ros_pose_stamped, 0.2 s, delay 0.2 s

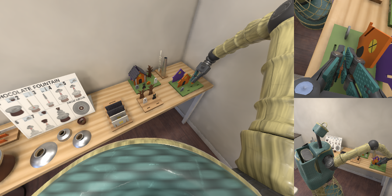R 791 -400 95, -27 49 -83, 88 48 0, 5. Base. Head -1 51. Camera 126 -3 695, 62 -1 -78, -2 -100 0
pose: {position: {x: 0.7907, y: -0.4005, z: 0.0952}, orientation: {x: -0.488, y: -0.822, z: -0.150, w: 0.253}}
gripper: {position: 0.0047}
base: {forward: 0.0000, left: 0.0000, turn_left: 0.000}
head: {pan: -0.016, tilt: 0.895}

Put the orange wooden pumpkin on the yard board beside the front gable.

pose: {position: {x: 0.7937, y: -0.4056, z: 0.0747}, orientation: {x: -0.489, y: -0.822, z: -0.149, w: 0.250}}
gripper: {position: 0.0000}
